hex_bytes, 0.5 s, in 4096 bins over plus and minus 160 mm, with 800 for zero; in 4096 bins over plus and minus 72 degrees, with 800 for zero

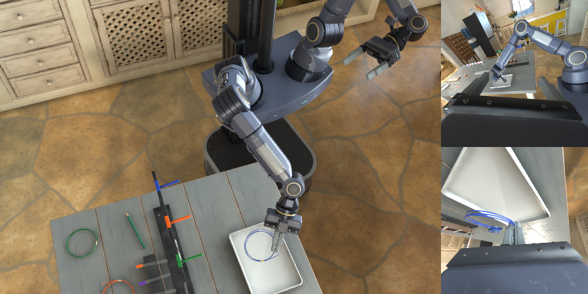R 159 1589 626, -22 76 -61, 97 10 -23, 1. L 416 1253 1084, -82 24 -52, -41 39 83, 110. Base. Camera 1668, -1 84 54, 100 1 0

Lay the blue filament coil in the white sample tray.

92E929A497E5804894FFF800800800800800800000800800800
